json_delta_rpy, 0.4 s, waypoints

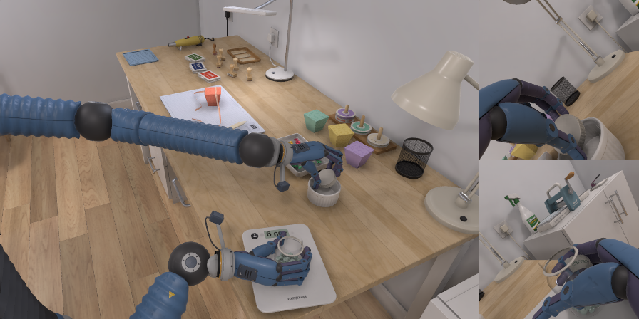R 878 -331 59, 92 32 -21, 33 -94 1, 51, tips 12 8 145, 22 78 139, 5 70 141, -11 81 138. L 1073 -184 69, 53 -7 -85, -84 11 -53, 52, tips 15 -8 144, 23 -74 142, 6 -76 143, -11 -69 138. Camera 556 -746 680, 34 73 -60, 91 -42 0

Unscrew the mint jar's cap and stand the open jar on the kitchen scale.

{"right": {"position": {"x": 0.5, "y": -1.0, "z": 2.4}, "grip": 0.88, "thumb": {"thumb_x": 3.6, "thumb_y": -31.0, "thumb_z": -5.0}, "index": {"index_x": 1.0, "index_y": 23.7, "index_z": 2.9}, "middle": {"middle_x": 0.5, "middle_y": 24.9, "middle_z": 0.3}, "ring": {"ring_x": 0.0, "ring_y": 19.6, "ring_z": -0.6}}, "left": {"position": {"x": 0.0, "y": 0.3, "z": -19.1}, "grip": 0.31, "thumb": {"thumb_x": 1.1, "thumb_y": -26.0, "thumb_z": 1.3}, "index": {"index_x": -1.9, "index_y": 16.5, "index_z": -4.2}, "middle": {"middle_x": 0.1, "middle_y": 12.2, "middle_z": -4.0}, "ring": {"ring_x": 0.1, "ring_y": 1.1, "ring_z": -0.3}}}
